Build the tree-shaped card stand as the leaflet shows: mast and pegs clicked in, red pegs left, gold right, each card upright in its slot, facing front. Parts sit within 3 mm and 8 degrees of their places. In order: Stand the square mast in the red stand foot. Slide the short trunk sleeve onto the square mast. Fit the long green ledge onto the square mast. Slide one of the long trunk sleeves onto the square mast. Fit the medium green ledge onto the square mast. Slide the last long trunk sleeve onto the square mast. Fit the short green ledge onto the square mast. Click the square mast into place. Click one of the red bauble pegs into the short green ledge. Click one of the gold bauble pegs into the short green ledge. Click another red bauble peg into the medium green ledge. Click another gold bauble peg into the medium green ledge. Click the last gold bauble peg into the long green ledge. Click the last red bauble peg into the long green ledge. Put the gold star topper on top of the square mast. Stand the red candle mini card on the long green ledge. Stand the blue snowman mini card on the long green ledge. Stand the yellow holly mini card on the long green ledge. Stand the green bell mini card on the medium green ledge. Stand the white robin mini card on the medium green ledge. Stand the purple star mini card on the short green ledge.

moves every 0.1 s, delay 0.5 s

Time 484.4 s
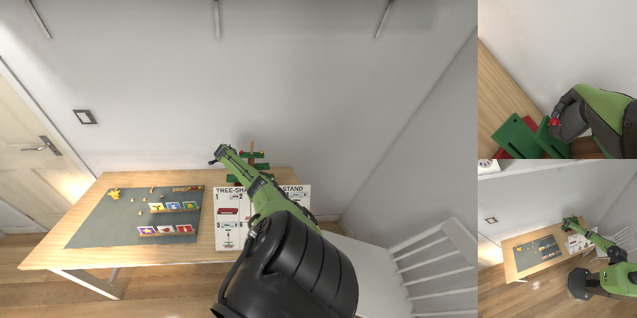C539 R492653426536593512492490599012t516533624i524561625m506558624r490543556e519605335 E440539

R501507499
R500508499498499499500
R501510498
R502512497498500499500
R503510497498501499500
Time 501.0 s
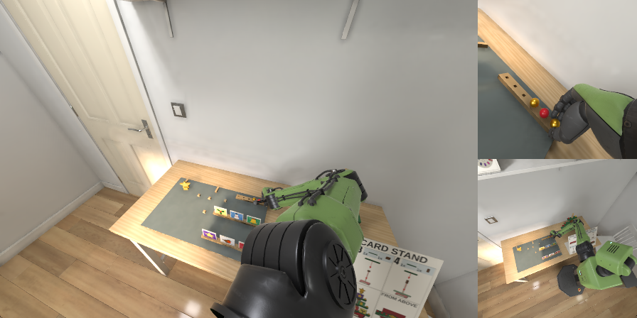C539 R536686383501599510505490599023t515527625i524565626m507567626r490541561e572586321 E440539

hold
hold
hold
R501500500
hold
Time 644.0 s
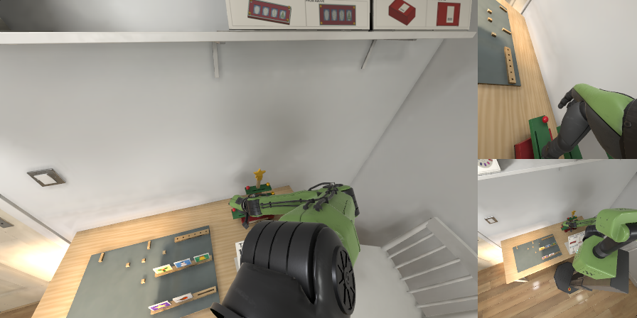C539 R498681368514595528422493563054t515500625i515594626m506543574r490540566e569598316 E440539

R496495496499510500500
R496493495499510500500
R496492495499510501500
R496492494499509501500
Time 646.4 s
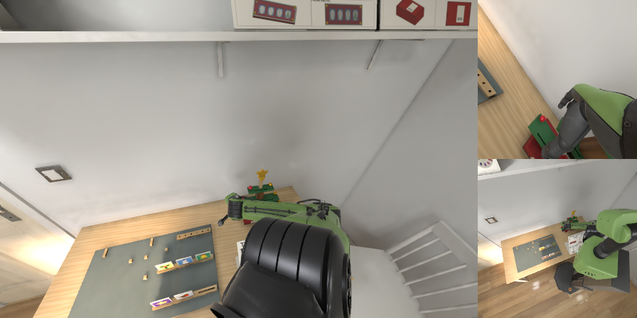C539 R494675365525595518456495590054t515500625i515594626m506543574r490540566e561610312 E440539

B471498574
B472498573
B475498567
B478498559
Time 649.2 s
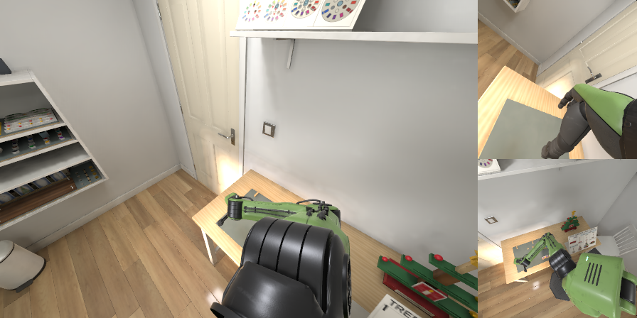C539 R494675365525595518456495590054t515500625i515594626m506543574r490540566e562610311 E440539

R515507501499506497500t500501500i500499500 B500500500
R528515504498513494500t500509500i500490500
R533517504498515492500t500511500i500489500
R534516503498515491500t500511500i500489500
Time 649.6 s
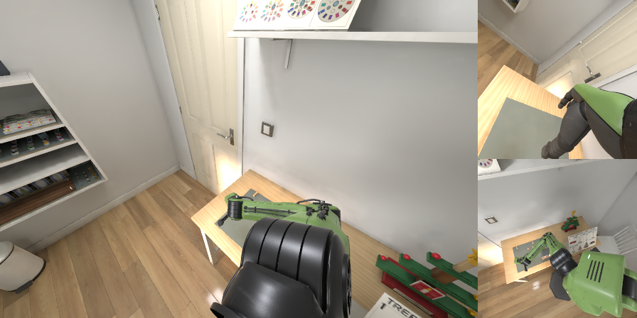C539 R494675365525595518456495590054t515500625i515594626m506543574r490540566e562610311 E440539

R536515501498516491500t500510500i500489500
R536514498498516491500t500510500i500488500
R537513496498516491500t500509500i500488500
R536512496499516491500t500509500
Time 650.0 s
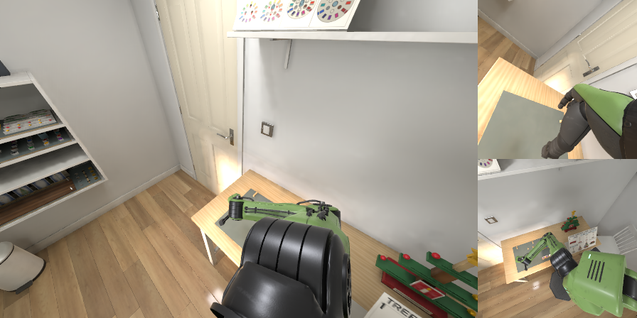C539 R502679366532594512467499594047t515504625i515589626m506543574r490540566e561611311 E440539

R535510494499515490500t500509500i500494500
R535509492498515490500t500501499i500496499
R535508490499515490500t500505498i500490498m500500499r500500498
R534507488499515490500t500501500i500498500m500500501r499500500
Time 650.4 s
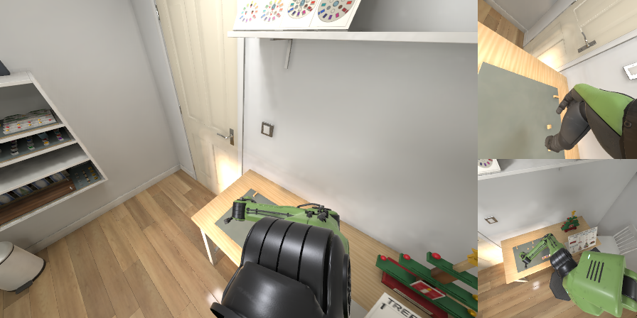C539 R518686365546589500490505599027t515517625i515574626m506543574r490540566e560613309 E440539

R533505486499515490500t500506499i500496499m500500499r500500499
R532504485499515489500t501509498i501494498m500500497r500500497
R532503484499515489500t500499500i500501500m500501500r500500501
R531502482499515489500t500501500i500498500m500500501r500500501
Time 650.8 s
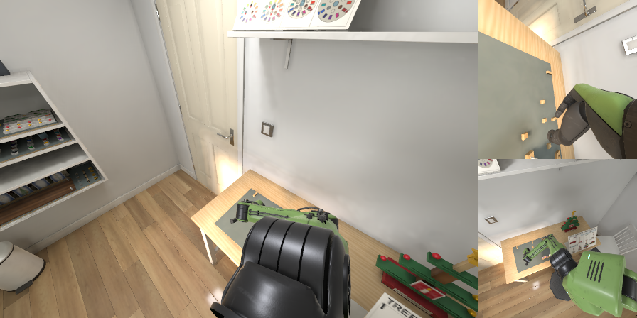C539 R534690361556582486514507599016t515525624i516567625m506543574r490540566e559615307 E440539

R529500481499514489500t499496502i499506502
R528499481499514489500t500501500i500499500
R527498480499513488500t499498501i499504501m500500501r500500501
R523497480499512489500t500499500
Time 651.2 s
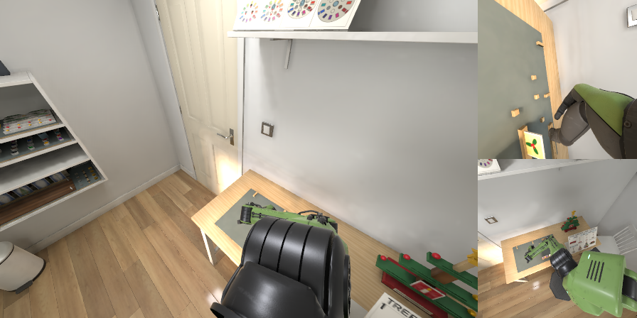C539 R548692354563572472537504593005t516532623i516560624m506543572r490540564e558617305 E440539

R514497487499508493500
R505498495500503497500
hold
hold
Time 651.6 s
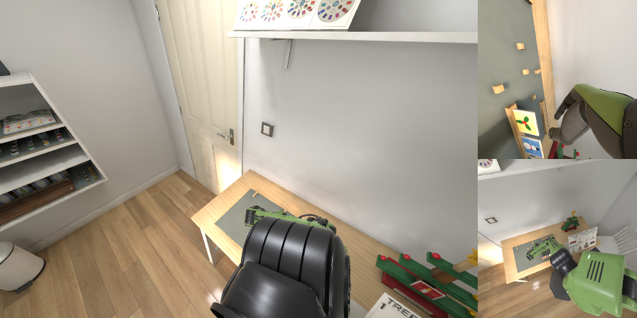C539 R561693346567561457556497583009t515529624i516563625m506543574r490540565e557619303 E440539

hold
hold
R500500501
R501500501
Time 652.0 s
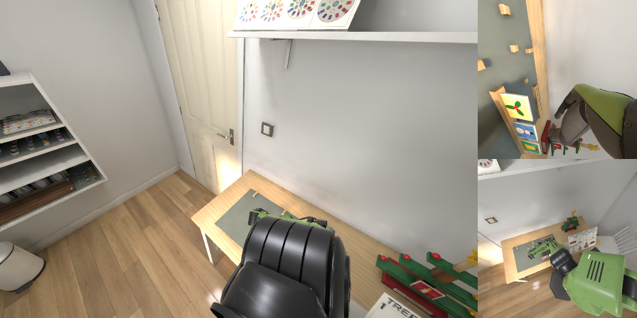C539 R566691341567555450563492577011t515528624i515565626m506543574r490540566e557620302 E440539

hold
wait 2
R504513496497501502500
R509527493496502503500
R510529491498502504500
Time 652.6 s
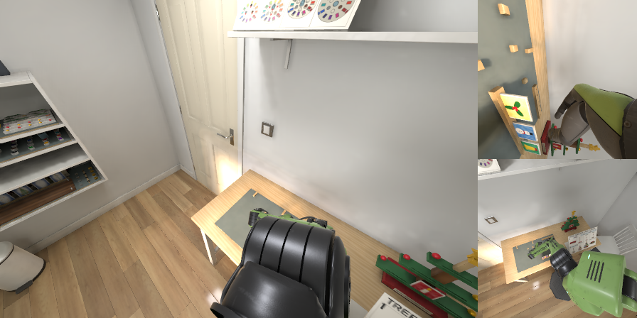C539 R566691341568555450563492577012t515528624i515565626m506543574r490540566e557620302 E440539

R509524492501501505500
R507519493502500504500
R506515494501500503500
R505512496501500503500
R503509498
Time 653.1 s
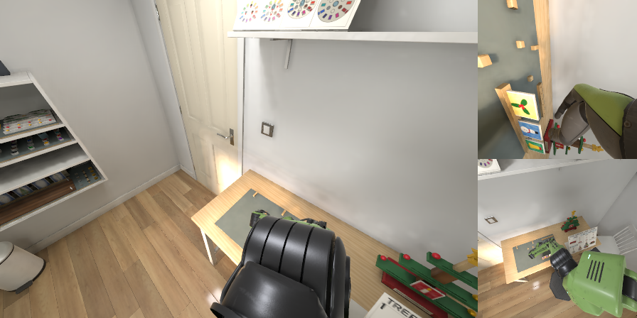C539 R569699339565554447565497576012t515528624i515565626m506543574r490540566e554623301 E440539

R501505498501500501500
R500501499
hold
hold
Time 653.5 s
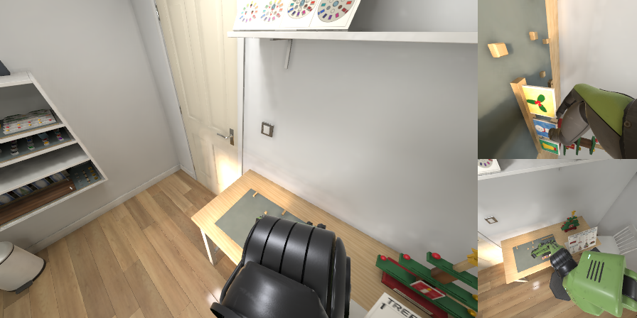C539 R572707336562559447565499576012t515528624i515565626m506543574r490540566e553624299 E440539

hold
Rt500504500i501494500
hold
Ri501494500
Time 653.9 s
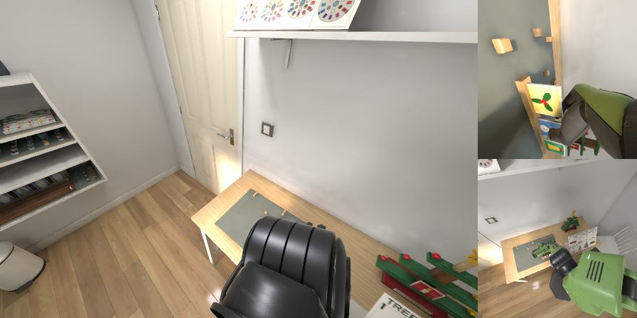C539 R572709336561560448565500576012t515528624i515565626m506543574r490540566e553624298 E440539

Rt500503501i500494500
Rt500503500i500495500
Rt500504500i501494500
Rt500505500i501494500
hold
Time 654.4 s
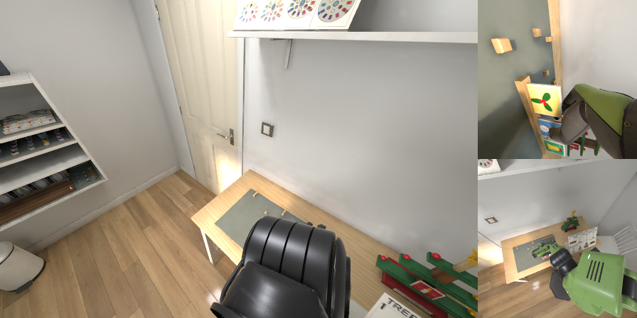C539 R572708336561560448565500576006t515531624i516561626m506543574r490540566e553624298 E440539

Rt500505500
Rt500503499i500496499
Rt501508497i501492497m500500498r500500498
Rt501510496i502490496m500500497r500500497
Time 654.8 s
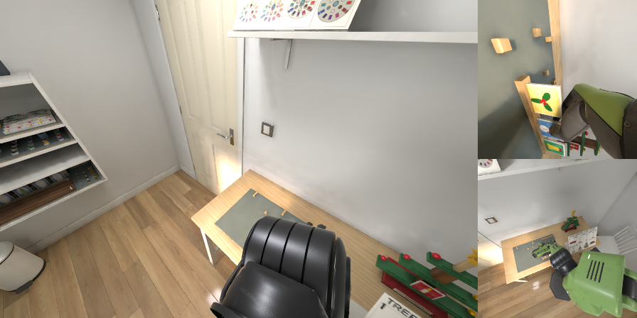C539 R572708336561560448565500576000t515535624i516555626m506543574r490540566e553624298 E440539

Rm500500497
Rt501510497i502490497m500500497r500500497
Ri501489496m500500497r500500497
Rt500509497m500500497
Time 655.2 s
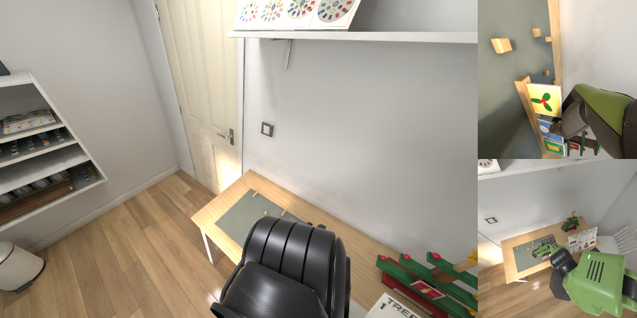C539 R572708336561560448565500576000t515536625i517552626m506543574r490540566e553624298 E440539

Rm500500497r500500497
R499499500
R499497500m500500497r500501497
R499494500500499499500
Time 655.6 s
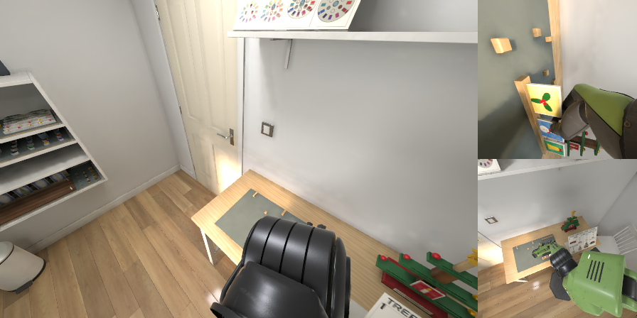C539 R572708336561560448565500576000t516538624i518552626m506544571r490540563e553624298 E440539

R499491499500499498500m500500497r500501498
R498487499501499498500
R498483499501499497500
R498476499500498495500t501510497i502490497m500501498r500501499
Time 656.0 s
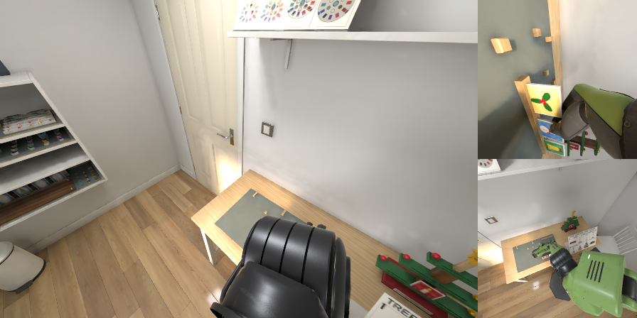C539 R572708336561560448565499576000t515537624i517551625m506544567r490540559e553624298 E440539

R498467500501496494500
R507470507501494495500
R523484519501491498500
R534497528500488500500
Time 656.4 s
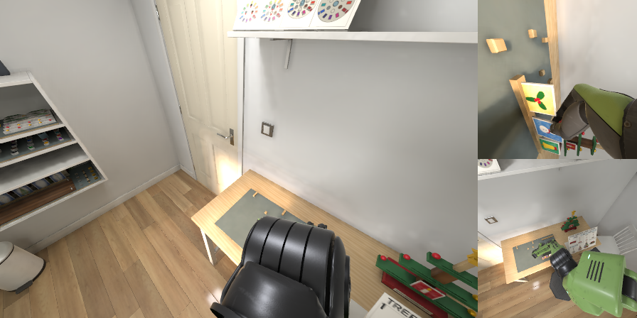C539 R572703336563559450564497577000t515537624i517551625m506544564r490542557e557622298 E440539

R538503531499488502500
R536504531499488503500
R533501530499488503500
R524498522500491502500t503511496i501492497r500501499
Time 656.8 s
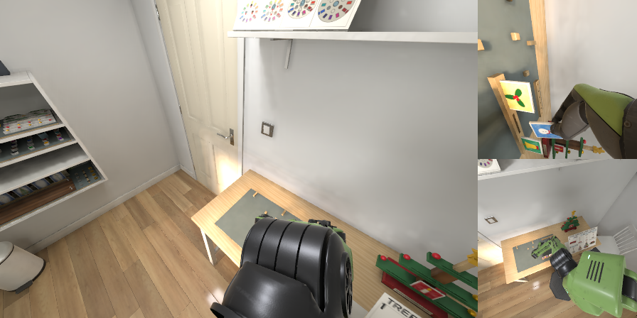C539 R574692338571555456557492581000t514536624i518550625m506545562r490542556e565616300 E440539

R511498509500496501500
hold
hold
hold
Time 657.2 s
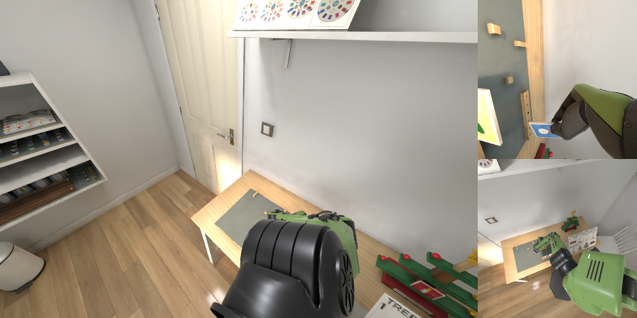C539 R590693352576557468542494591000t514536624i518550625m506545562r490542556e569609304 E440539

Rt503512497i500494498
hold
hold
R500499499
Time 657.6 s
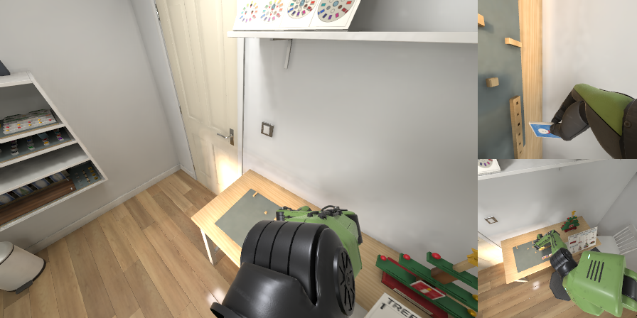C539 R595693356577557472537495593000t515536624i518549625m506545562r490543555e570607305 E440539

hold
R500499500500500500500
hold
B500500499
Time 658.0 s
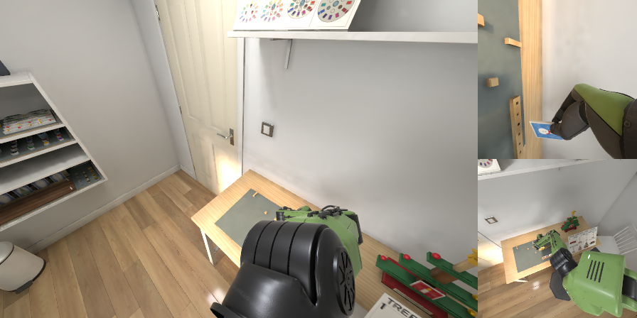C539 R594692356577557473537495593000t515537624i517551625m506545562r490543555e570607305 E440539

B500500491
B500500476
R501500499 B500500459
R502500498 B500500445
B500500436
R501500499 B500500432
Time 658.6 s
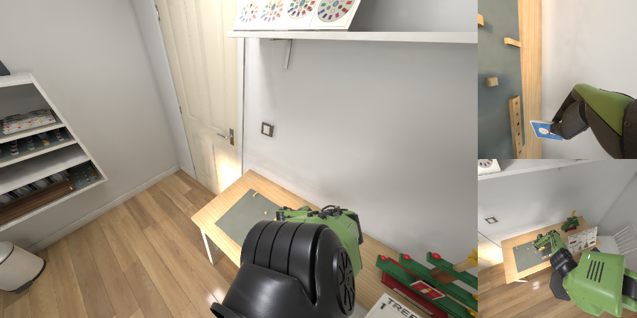C539 R595692356577557473537495593000t515537624i517551625m506545562r490543555e571607304 E440539

B500500434
B500500440
B500500450
B500500465
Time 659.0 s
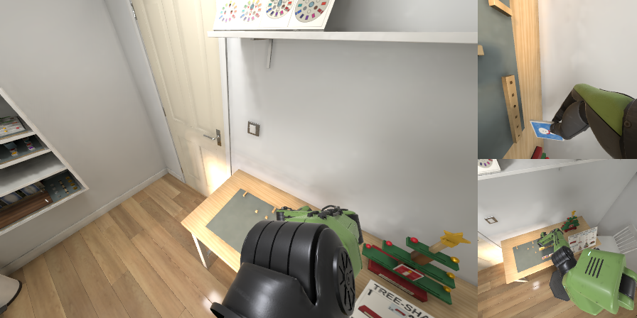C539 R595692356577557473537495593000t515537624i517551625m506545562r490543555e573607303 E440539

B500500482
R498499501
R497499501
hold
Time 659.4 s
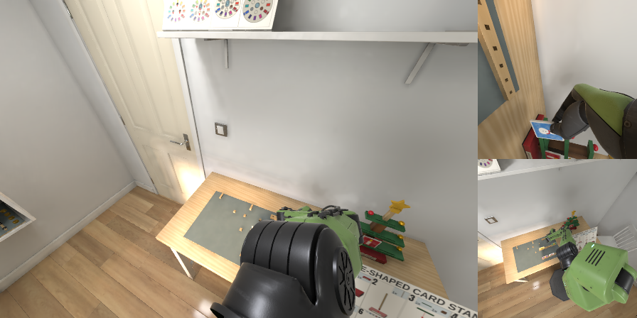C539 R595692356577557473537495593000t515537624i517551625m506545562r490543555e572607303 E440539

hold
hold
R500501500
R500505500e500506500
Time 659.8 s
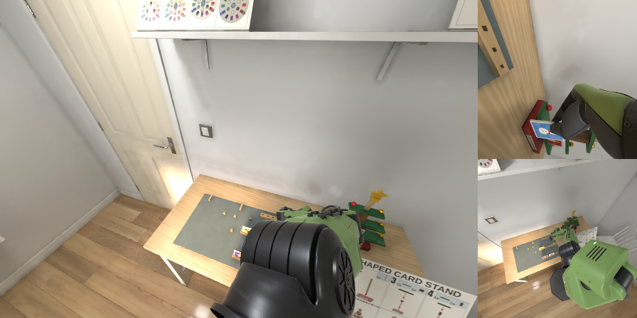C539 R595692356577557473537495593000t515537624i517551625m506545562r490543555e570607305 E440539

R500512500e501512500
R500515500e501516500
R500512500e500513500
hold
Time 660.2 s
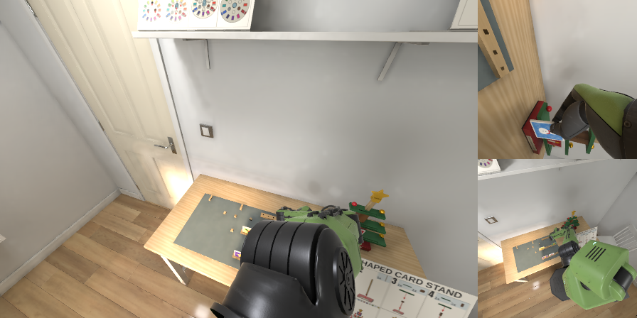C539 R594692356577557473537495593000t515537624i517551625m506545562r490543555e570607305 E440539

hold
hold
hold
hold
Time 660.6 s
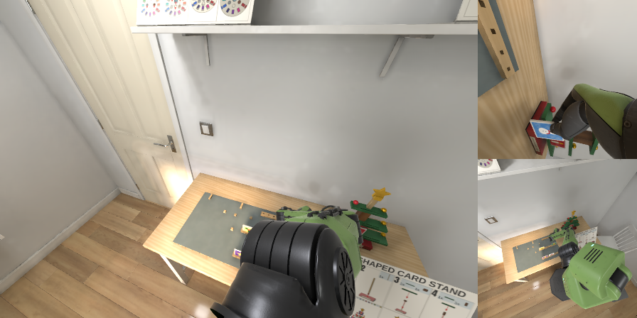C539 R595692356577557473537495593000t515537624i517551625m506545562r490543555e570608305 E440539

R516494492503500498500
R533487484506500497500
R542481478507500496500
R542480479507501496500
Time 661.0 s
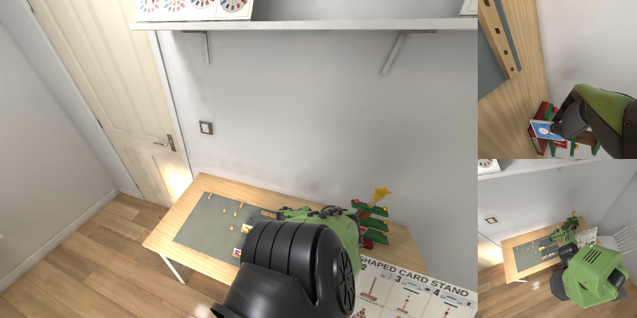C539 R595692356577557473537495593000t515537624i517551625m506545562r490543555e570607305 E440539

R534488494505501497500
R525497510
R515503517500500500500
R509505517499500501500
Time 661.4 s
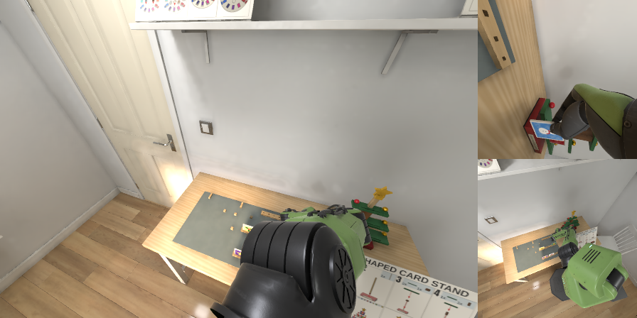C539 R604689351579557476537489592000t515537624i517551625m506545562r490543555e578600302 E440539

R506505513
R504503509499500500500
R501501505
hold
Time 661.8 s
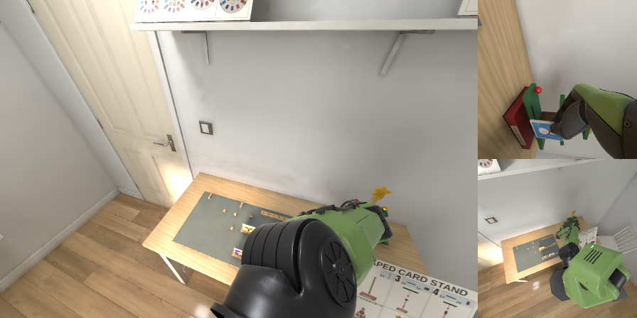C539 R617685351580555478537482591000t515537624i517551625m506545562r490543555e579598303 E440539

hold
hold
R501500503500499500500
R502500506500499501500
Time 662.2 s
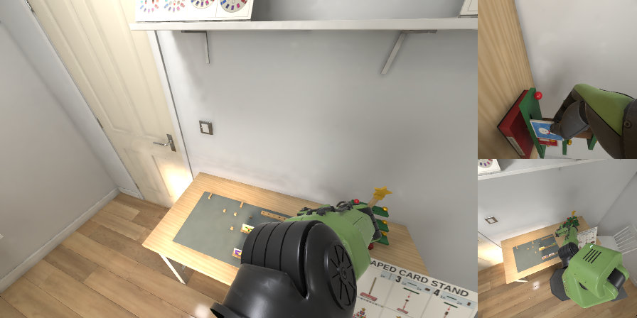C539 R620687356580556477538484591000t515537624i517551625m506545562r490543555e576601304 E440539

R501500506
R501500504500499500500
hold
hold
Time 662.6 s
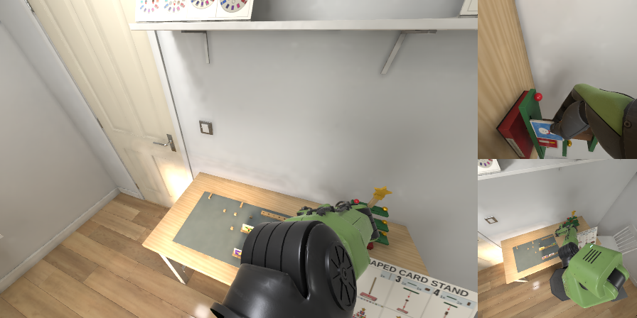C539 R620687357580556477537484591000t515537624i517551625m506545562r490543555e576601304 E440539

hold
R501500500500501499500
hold
hold
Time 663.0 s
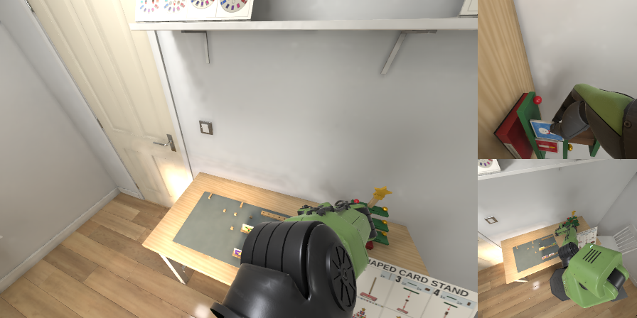C539 R620687359580556478537485592000t515537624i517551625m506545562r490543555e575601305 E440539

hold
hold
R500501500499500500500
R500502500
R500502500
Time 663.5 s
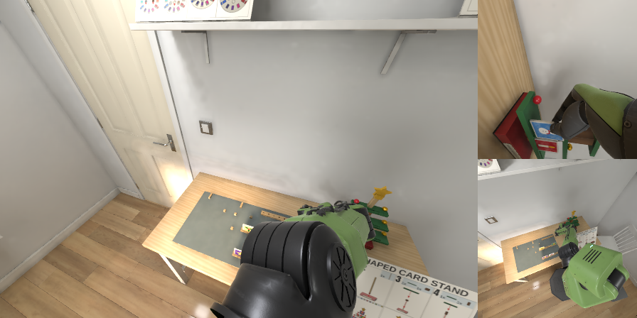C539 R621687359580556477537485592000t515537624i517551625m506545562r490543555e575602305 E440539

R500502500
R500502500499500500500
hold
R501502499502500501500
R501503498504500503500
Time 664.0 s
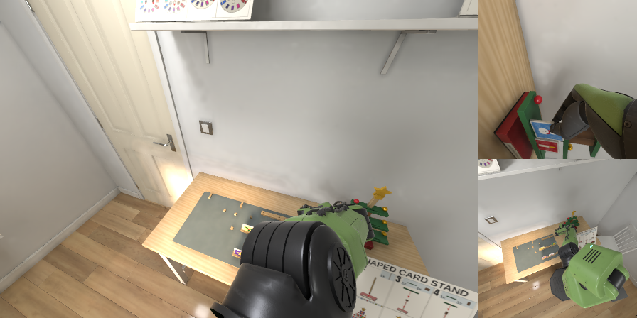C539 R621688359580556476537486592000t515537624i517551625m506545562r490543555e574602305 E440539

hold
hold
hold
R499497501499500498500
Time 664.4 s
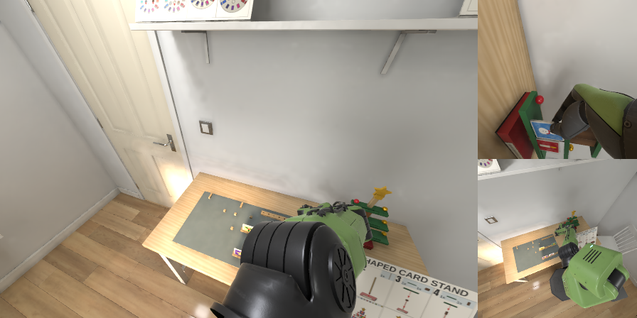C539 R621688359579556476538486592000t515537624i517551625m506545562r490543555e574603305 E440539

R498495501498500496500
R498497501
R499500500499500499500
R500501500
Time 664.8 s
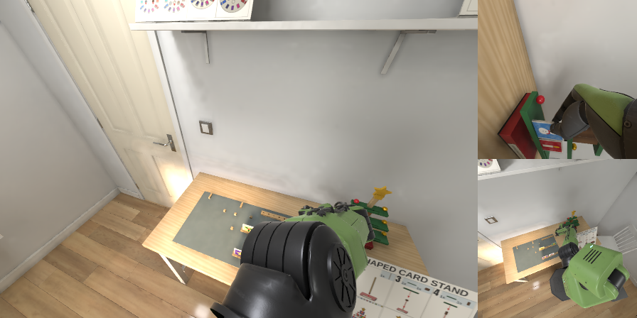C539 R621689358578559477538485591000t515537624i517551625m506545562r490543555e575602304 E440539

R500502500
R501502499501499502500
R501502498503499503500
hold
